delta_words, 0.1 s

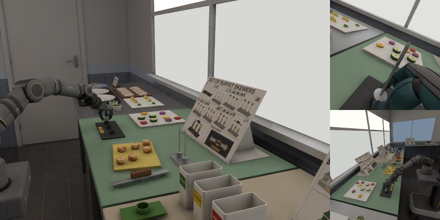R -314 432 1492, -12 91 40, 94 -2 33, 12, tips 13 22 104, 13 55 105, 5 38 52. Base. Camera 473, 0 25 97, 100 1 0

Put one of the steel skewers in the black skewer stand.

R down 6 close 3t500500500i500499500m500500501 B500500500
